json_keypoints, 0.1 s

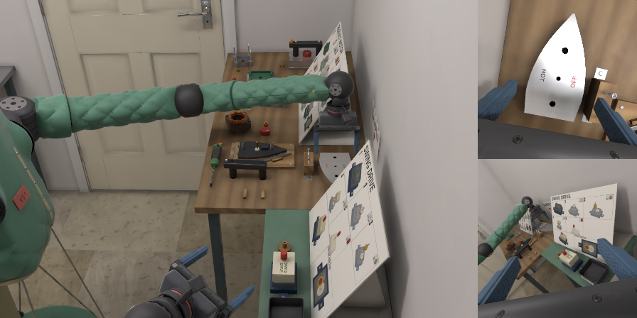R 709 -487 317, 61 76 -22, 71 -65 -27, 110. L 1049 210 80, -3 -21 -98, -99 11 1, 110. Base. Camera 757 -1246 1151, -1 80 -60, 100 -3 -5
{"right": {"points": [636.3, -578.5, 344.2, 662.9, -445.0, 335.0, 755.5, -529.1, 299.8]}, "left": {"points": [1053.0, 235.0, 197.7, 984.9, 217.4, 80.7, 1114.1, 203.0, 79.9]}, "base": [0.0, 0.0, 0.000]}

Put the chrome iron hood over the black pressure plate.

{"right": {"points": [636.4, -578.5, 344.1, 663.0, -445.0, 334.8, 755.6, -529.2, 299.8]}, "left": {"points": [1052.4, 233.9, 190.2, 984.3, 215.9, 73.3, 1113.6, 201.9, 72.5]}}
